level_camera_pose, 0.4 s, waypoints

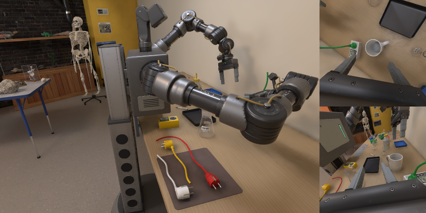R 366 305 809, -49 24 84, 87 0 50, 48. L 396 300 1078, 5 93 -35, -48 33 81, 92. Base. Camera 503, -2 37 93, 100 6 0
R591576452451524584587500550048 L599575519505593465452533581092 B500500500

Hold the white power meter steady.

R607579440451524584586500550048 L612577519505594465453533582092
